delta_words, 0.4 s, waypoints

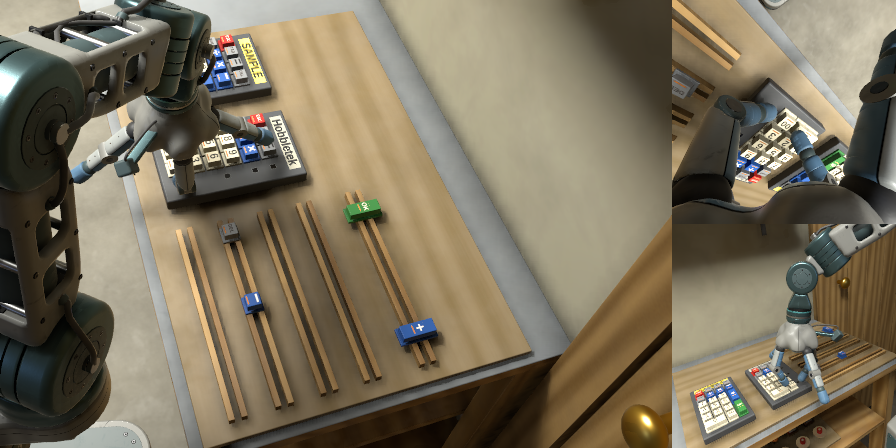R -133 803 652, -6 98 19, -33 -20 92, 31, tips 0 -25 157, 123 0 139, 0 25 157, -123 0 139. Camera 865, 8 82 57, 100 -10 0

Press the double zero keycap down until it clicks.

R right 6 down 7 near 17 tipnear 3 tipright 1 open 1t500499500i501500499m500501500r499500499
